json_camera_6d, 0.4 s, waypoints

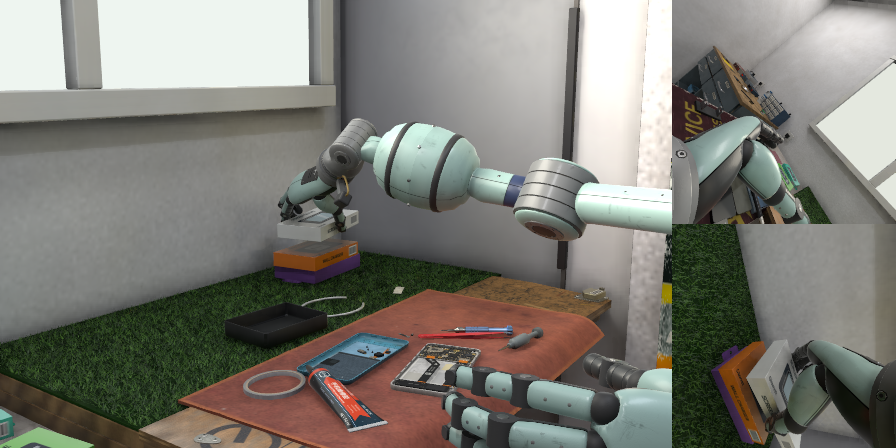R -28 0 1363, 24 61 76, -93 -8 36, 82, tips 15 9 125, 20 110 122, 4 101 125, -12 97 122. L 125 96 489, -52 -14 85, 85 -1 52, 96, tips 15 12 123, 21 -106 124, 4 -106 125, -13 -107 122. Camera 344, -1 -98 -18
{"right": {"position": [-0.028, 0.000, 1.363], "rotation": [-0.282, 0.790, -0.544, -0.929, -0.082, 0.361], "gripper": 0.082, "thumb": [0.015, 0.009, 0.125], "index": [0.020, 0.110, 0.122], "middle": [0.004, 0.101, 0.125], "ring": [-0.012, 0.097, 0.122]}, "left": {"position": [0.125, 0.096, 0.489], "rotation": [0.061, -0.990, -0.125, 0.855, -0.013, 0.519], "gripper": 0.096, "thumb": [0.015, 0.012, 0.123], "index": [0.021, -0.106, 0.124], "middle": [0.004, -0.106, 0.125], "ring": [-0.013, -0.107, 0.122]}}

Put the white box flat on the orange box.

{"right": {"position": [-0.032, 0.024, 1.369], "rotation": [-0.310, 0.792, -0.526, -0.911, -0.090, 0.402], "gripper": 0.067, "thumb": [0.015, 0.035, 0.122], "index": [0.020, 0.105, 0.123], "middle": [0.004, 0.083, 0.125], "ring": [-0.012, 0.097, 0.122]}, "left": {"position": [0.125, 0.096, 0.489], "rotation": [0.062, -0.990, -0.126, 0.855, -0.012, 0.519], "gripper": 0.096, "thumb": [0.015, 0.012, 0.123], "index": [0.021, -0.106, 0.124], "middle": [0.004, -0.106, 0.125], "ring": [-0.013, -0.107, 0.122]}}
